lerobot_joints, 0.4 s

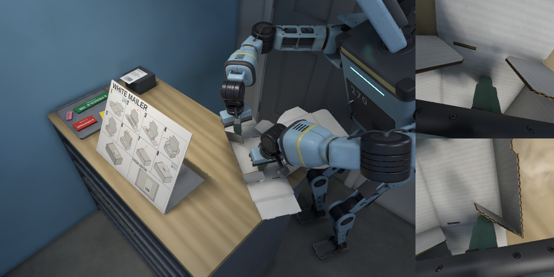R joints 119 25 -103 80 103 -78 -38, 549 -120 47, -13 9 -99, 99 1 -13, 0. L joints 128 18 -122 92 -73 48 155, 513 36 17, 1 -25 -97, 100 -1 1, 0. Torso joints 401. Base. Camera 863 635 836, -17 -69 -71, -97 26 -2
{"right_j1.pos": 118.7, "right_j2.pos": 25.0, "right_j3.pos": -103.0, "right_j4.pos": 80.1, "right_j5.pos": 102.8, "right_j6.pos": -78.4, "right_j7.pos": -37.7, "right_grip.pos": 0, "left_j1.pos": 128.2, "left_j2.pos": 18.1, "left_j3.pos": -121.9, "left_j4.pos": 92.5, "left_j5.pos": -73.1, "left_j6.pos": 48.3, "left_j7.pos": 154.6, "left_grip.pos": 0, "t1.pos": 401.3, "forward.pos": 0.0, "left.pos": 0.0, "turn_left.pos": 0.0}

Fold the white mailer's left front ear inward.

{"right_j1.pos": 117.7, "right_j2.pos": 21.6, "right_j3.pos": -103.5, "right_j4.pos": 79.3, "right_j5.pos": 96.4, "right_j6.pos": -72.9, "right_j7.pos": -33.6, "right_grip.pos": 0, "left_j1.pos": 127.6, "left_j2.pos": 17.8, "left_j3.pos": -122.1, "left_j4.pos": 92.1, "left_j5.pos": -73.2, "left_j6.pos": 48.1, "left_j7.pos": 154.4, "left_grip.pos": 0, "t1.pos": 401.0, "forward.pos": 0.0, "left.pos": 0.2, "turn_left.pos": 0.0}
